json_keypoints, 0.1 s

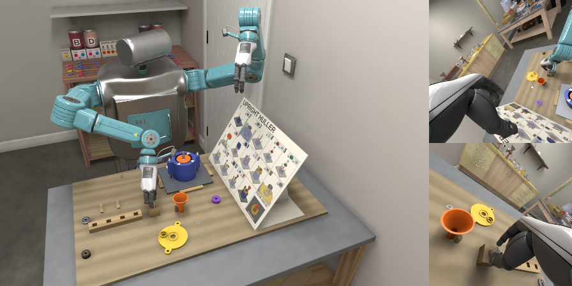R 580 -92 76, 0 0 -100, 91 -41 0, 13, tips 15 27 125, 15 67 126, 6 44 74. L 520 262 449, 0 1 -100, -86 50 0, 68, tips 15 -5 124, 23 -88 126, 7 -88 125. Base. Camera 1429 -210 881, -77 32 -55, 38 93 1
{"right": {"points": [580.0, -91.7, 195.7, 565.2, -85.4, 75.7, 595.1, -98.9, 75.8], "thumb": [15.0, 27.4, 124.5], "index": [15.4, 66.8, 126.1], "middle": [6.1, 43.7, 74.2]}, "left": {"points": [520.5, 261.2, 569.2, 482.2, 283.9, 449.4, 558.3, 239.7, 449.0], "thumb": [15.0, -5.1, 124.4], "index": [23.5, -88.1, 125.7], "middle": [6.6, -87.9, 125.5]}, "base": [0.0, 0.0, 0.000]}

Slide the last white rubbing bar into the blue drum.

{"right": {"points": [579.9, -91.6, 195.8, 568.8, -87.0, 75.8, 591.4, -97.1, 75.8], "thumb": [15.0, 32.4, 124.5], "index": [15.4, 58.8, 126.1], "middle": [6.0, 43.9, 74.3]}, "left": {"points": [520.5, 261.2, 569.2, 482.2, 284.0, 449.4, 558.4, 239.7, 449.0], "thumb": [15.0, -5.3, 124.4], "index": [23.4, -87.9, 125.7], "middle": [6.6, -87.2, 125.5]}, "base": [0.0, -0.2, 0.000]}
